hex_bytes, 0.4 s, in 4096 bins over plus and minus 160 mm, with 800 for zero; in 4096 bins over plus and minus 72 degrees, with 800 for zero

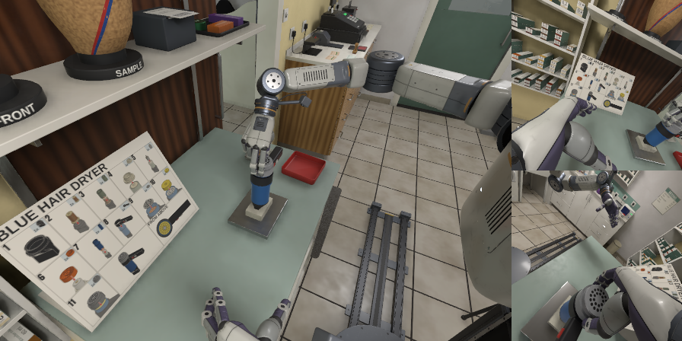R 33 478 602, 0 100 0, -30 0 -95, 57, tips 15 11 125, 24 84 125, 6 83 125, -10 42 57, -22 41 52. L 5 455 202, 9 50 86, 99 0 -11, 96, tips 15 12 123, 21 -106 124, 4 -106 125, -13 -107 122, -28 -104 102. Base. Camera 688, 2 64 77, 100 -3 0

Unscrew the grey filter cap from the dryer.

8047FD7FA8047FD3DC8E47DA69E89A80A8BF82D8048B28407FB7FF7F47FB80C7F0800800800800800800000800800800800800800800800800800800800800800800800800800
